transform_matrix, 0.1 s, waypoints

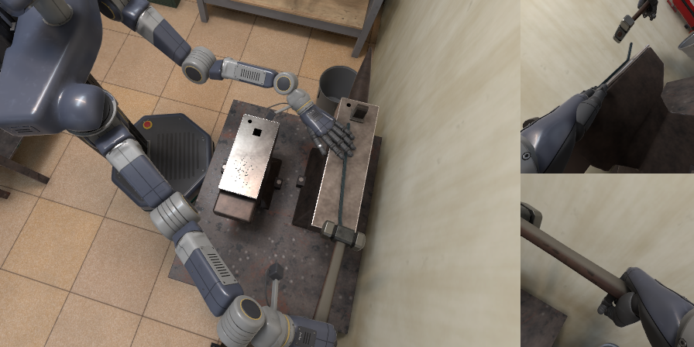R 580 -728 901, 32 -13 -94, 88 -32 35, 0, tips 12 47 116, 21 28 114, 6 40 70, -10 37 66, -21 38 64. L 685 -233 764, 37 -44 -82, -45 69 -57, 30, tips 56 -104 75, 27 -144 97, 4 -153 102, -17 -144 98, -40 -122 85. Camera 447 -604 1646, 3 32 -95, 100 -8 0
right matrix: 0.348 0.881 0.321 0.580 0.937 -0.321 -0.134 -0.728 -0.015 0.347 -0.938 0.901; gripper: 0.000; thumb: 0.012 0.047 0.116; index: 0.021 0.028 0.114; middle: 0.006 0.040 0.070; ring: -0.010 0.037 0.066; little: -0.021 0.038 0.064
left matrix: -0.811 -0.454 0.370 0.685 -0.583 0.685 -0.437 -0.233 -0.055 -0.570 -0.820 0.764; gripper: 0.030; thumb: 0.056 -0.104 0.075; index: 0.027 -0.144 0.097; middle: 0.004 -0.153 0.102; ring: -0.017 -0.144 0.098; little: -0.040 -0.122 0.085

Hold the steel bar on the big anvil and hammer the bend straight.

right matrix: 0.330 0.864 0.380 0.593 0.938 -0.346 -0.028 -0.689 0.107 0.365 -0.925 0.961; thumb: 0.017 0.057 0.112; index: 0.024 0.015 0.103; middle: 0.007 0.040 0.067; ring: -0.010 0.039 0.063; little: -0.021 0.039 0.059
left matrix: -0.817 -0.495 0.295 0.679 -0.576 0.708 -0.408 -0.230 -0.007 -0.504 -0.864 0.732; gripper: 0.015; index: 0.026 -0.142 0.099; middle: 0.005 -0.139 0.115; ring: -0.018 -0.140 0.102; little: -0.039 -0.111 0.095
